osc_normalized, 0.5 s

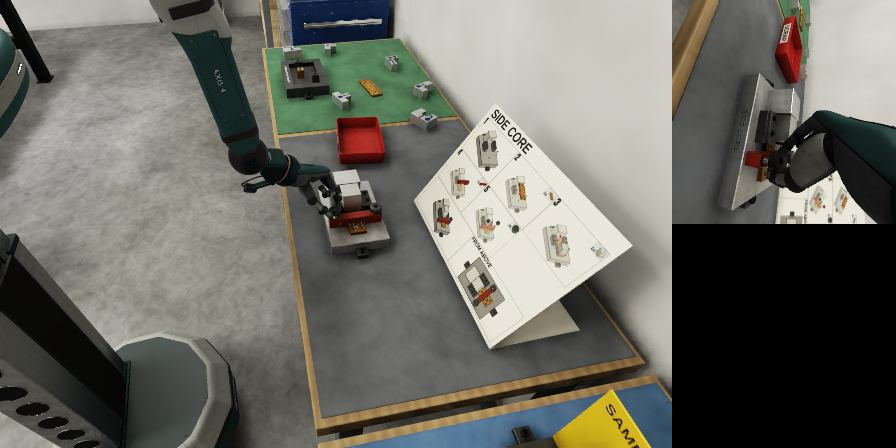R 648 -11 82, 41 -48 -77, 76 65 0, 11, tips 16 28 124, 16 65 125, 7 45 63. Base. Camera 469 -641 710, 19 67 -72, 96 -28 0

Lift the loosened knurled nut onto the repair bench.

[0.006, -0.040, 0.050, 0.049, 0.014, -0.048, 1.00, 0.000, 0.000, 0.000, 0.000, 0.000, 0.000, 0.000, 0.000, 0.000, 0.000, 0.000, 0.000]
